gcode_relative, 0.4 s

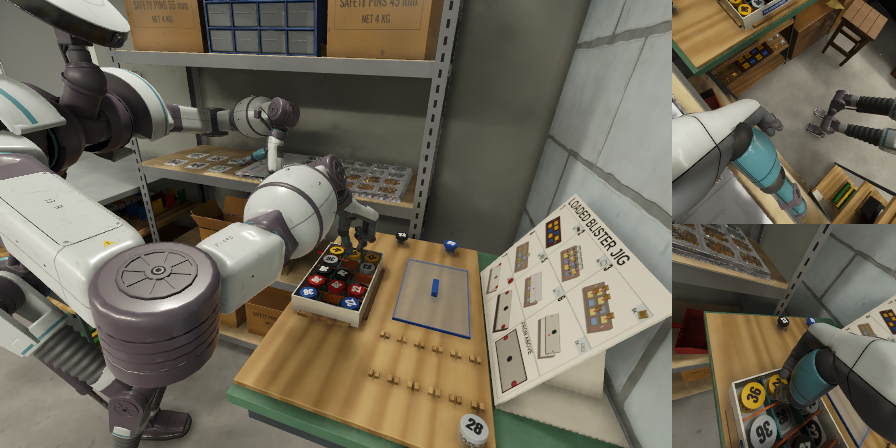R 728 24 910, -2 4 -100, 91 42 0, 4, tips 21 39 154, 24 72 155, 9 55 83. L 383 348 984, -73 14 -67, -51 53 67, 119, tips 21 14 152, 30 -130 154, 6 -130 154. Base. Camera 645 -735 1352, 3 90 -44, 100 -2 4

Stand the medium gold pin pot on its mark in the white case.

T1 G91 G1 X0.0 Y0.0 Z0.0 A0.0 B0.0 C0.0 S7.5
T1 M100 (thumb) -0.8 -6.1 0.6
T1 M100 (index) -1.6 11.9 0.5
T1 M100 (middle) 0.0 -2.2 6.0
